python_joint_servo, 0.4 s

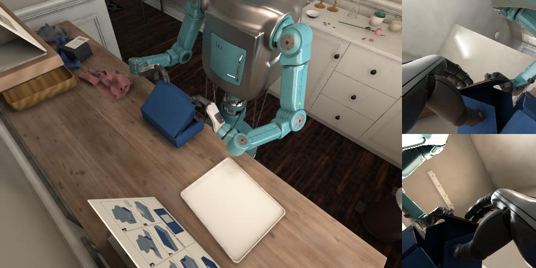R joints 17 13 2 96 117 -85 -93, 425 -99 940, 20 91 -35, -21 39 90, 55, tips 15 14 124, 21 81 126, 4 87 125. L joints 16 27 -12 98 131 -70 -102, 423 97 940, 24 -91 -35, 19 40 -90, 52, tips 14 -17 124, 21 -82 126, 4 -86 126. Torso joints 268. Base. Camera 836 536 1575, -43 -42 -80, -72 69 3
right.servo_j([0.297, 0.230, 0.033, 1.671, 2.048, -1.484, -1.625])
right.gripper.move(0.055)
right.move_thumb(0.015, 0.014, 0.124)
right.move_index(0.021, 0.081, 0.126)
right.move_middle(0.004, 0.087, 0.125)
left.servo_j([0.281, 0.470, -0.202, 1.716, 2.286, -1.220, -1.778])
left.gripper.move(0.052)
left.move_thumb(0.014, -0.017, 0.124)
left.move_index(0.021, -0.082, 0.126)
left.move_middle(0.004, -0.086, 0.126)
torso.move(0.268)
base.move(0.000, 0.000, 0.000)

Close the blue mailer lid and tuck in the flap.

right.servo_j([0.314, 0.231, 0.021, 1.626, 2.060, -1.545, -1.693])
right.gripper.move(0.053)
right.move_thumb(0.017, 0.014, 0.124)
right.move_middle(0.004, 0.082, 0.125)
left.servo_j([0.298, 0.457, -0.210, 1.668, 2.292, -1.296, -1.843])
left.move_thumb(0.015, -0.016, 0.124)
left.move_index(0.021, -0.081, 0.126)
left.move_middle(0.004, -0.084, 0.126)
